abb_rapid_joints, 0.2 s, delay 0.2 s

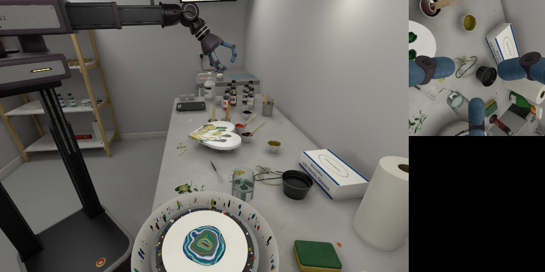R joints -59 129 129 -17 -55 72, 537 685 390, 50 36 -79, 86 -23 45, 45, tips 0 -32 137, 26 15 133, -26 15 133. Torso joints 883. Camera 1054 -43 541, -59 65 -47, 75 66 -3
MoveAbsJ [-58.6,128.9,128.9,-17.0,-55.2,71.7], vmax, fine, tool0;
g_MoveTo 44.7;
Set_thumb [0.0,-31.6,136.9];
Set_index [25.8,14.7,132.8];
Set_middle [-25.8,14.7,132.8];
Set_torso [883.0];

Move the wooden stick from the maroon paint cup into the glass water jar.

MoveAbsJ [-59.0,161.6,161.6,-25.7,-45.0,107.8], vmax, fine, tool0;
g_MoveTo 50.0;
Set_thumb [0.0,-33.5,134.9];
Set_index [28.1,16.6,134.1];
Set_middle [-28.1,16.5,134.1];
